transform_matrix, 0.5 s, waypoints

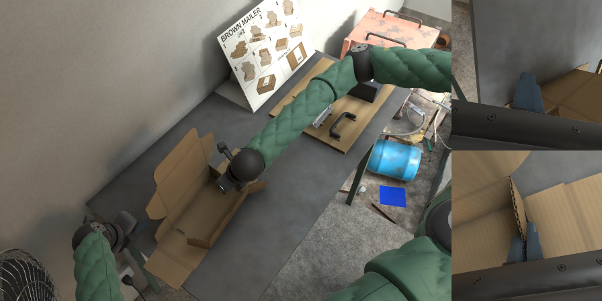R 669 273 18, 48 6 -87, 12 -99 0, 3. L 711 545 39, 19 -64 -75, -1 -76 65, 0. Camera 127 672 1041, 49 -38 -79, -67 -74 -6
right matrix: 0.867 0.123 0.483 0.669 0.110 -0.992 0.055 0.273 0.486 0.005 -0.874 0.018; gripper: 0.003
left matrix: 0.981 -0.007 0.192 0.711 0.119 -0.760 -0.638 0.545 0.150 0.649 -0.745 0.039; gripper: 0.000

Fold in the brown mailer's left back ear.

right matrix: 0.873 0.127 0.471 0.668 0.111 -0.992 0.063 0.274 0.475 -0.002 -0.880 0.010; gripper: 0.005
left matrix: 0.964 -0.051 0.261 0.652 0.120 -0.794 -0.596 0.514 0.238 0.605 -0.760 0.038
